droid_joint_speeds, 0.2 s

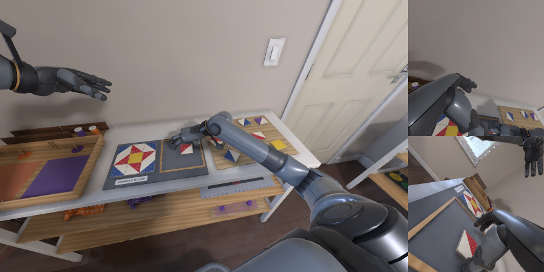R joints 21 46 -22 112 73 -56 -43, 587 -138 36, 34 16 -93, 26 93 26, 79, tips 16 1 124, 28 96 125, 6 97 124, -13 40 66. L joints 51 45 -9 90 -102 78 -122, 607 79 338, -7 -81 -58, -99 -3 17, 96, tips 17 13 122, 29 -106 124, 6 -107 125, -18 -107 121. Torso joints 590. Camera 126 -32 531, 68 -29 -68, -39 -92 0

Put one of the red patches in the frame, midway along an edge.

[0.06, 0.06, -0.05, 0.03, -0.09, -0.11, 0.10, 0.09, 0.002, -0.009, 0.001, 0.000, 0.000, 0.000, 0.000, 0.000, 0.000, 0.000, 0.000, 0.000, 0.00, 0.00, 0.00, 0.00, 0.00, 0.00, 0.00, 0.00, 0.000, 0.000, 0.000, 0.000, 0.000, 0.000, 0.000, 0.000, 0.000, 0.000, 0.000, 0.000, 0.000]
